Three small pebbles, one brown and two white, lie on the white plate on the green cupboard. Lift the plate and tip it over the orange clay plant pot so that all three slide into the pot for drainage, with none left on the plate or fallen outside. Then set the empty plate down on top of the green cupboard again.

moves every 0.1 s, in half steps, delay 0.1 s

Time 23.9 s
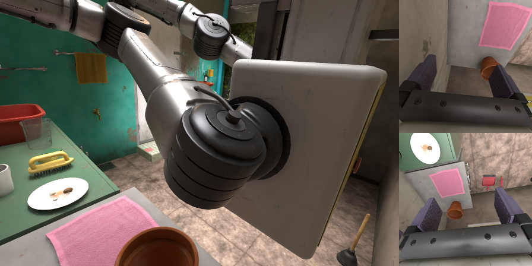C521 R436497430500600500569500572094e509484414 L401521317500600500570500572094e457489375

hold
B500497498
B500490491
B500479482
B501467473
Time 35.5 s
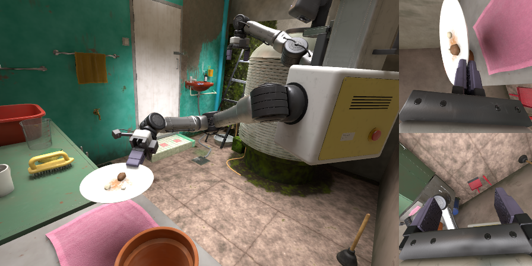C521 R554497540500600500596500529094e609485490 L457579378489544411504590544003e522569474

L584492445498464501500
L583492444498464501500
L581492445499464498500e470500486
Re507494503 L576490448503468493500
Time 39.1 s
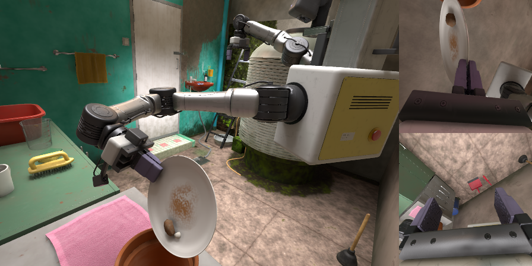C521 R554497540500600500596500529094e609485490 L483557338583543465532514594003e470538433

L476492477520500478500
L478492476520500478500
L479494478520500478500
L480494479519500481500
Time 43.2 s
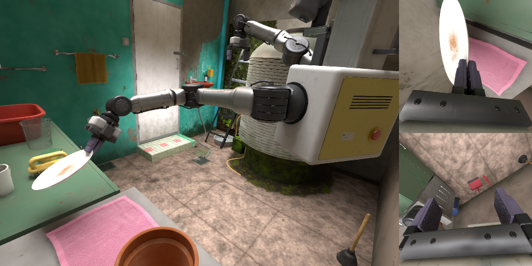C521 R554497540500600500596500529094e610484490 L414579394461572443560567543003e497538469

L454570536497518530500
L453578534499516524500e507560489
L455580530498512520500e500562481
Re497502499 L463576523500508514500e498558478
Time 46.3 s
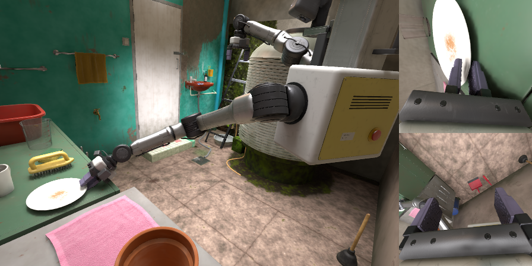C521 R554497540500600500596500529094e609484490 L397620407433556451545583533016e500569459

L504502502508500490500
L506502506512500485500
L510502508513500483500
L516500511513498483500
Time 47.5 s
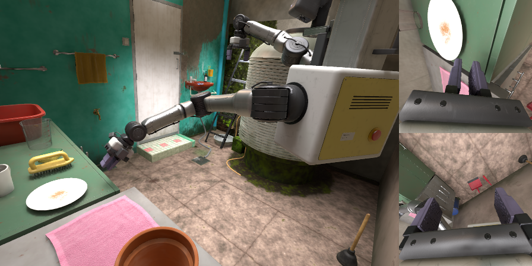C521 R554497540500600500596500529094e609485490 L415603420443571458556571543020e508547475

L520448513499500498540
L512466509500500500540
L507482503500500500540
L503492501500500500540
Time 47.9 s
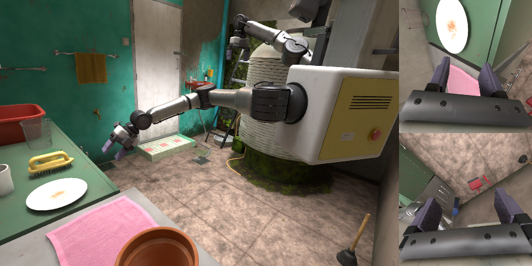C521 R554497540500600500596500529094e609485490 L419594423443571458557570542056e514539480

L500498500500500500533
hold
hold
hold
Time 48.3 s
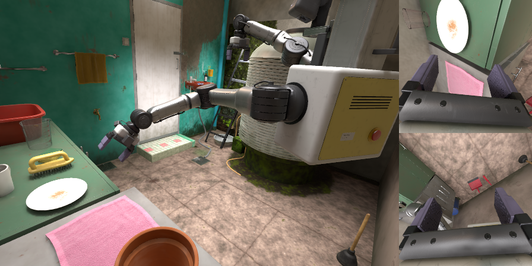C521 R554497540500600500596500529094e609485490 L419593423443571459557570542092e514538480

hold
hold
hold
hold
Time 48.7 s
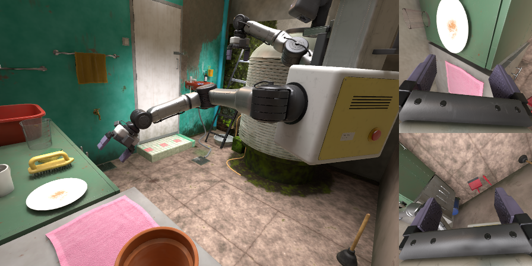C521 R554497540500600500596500529094e609485490 L419593423443571458557570542094e514539480

hold
hold
hold
hold
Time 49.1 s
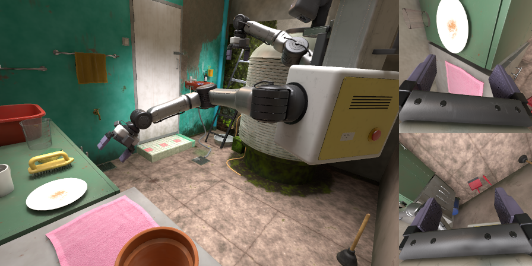C521 R554497540500600500596500529094e609485490 L419593423443571458557570542094e514539480

done
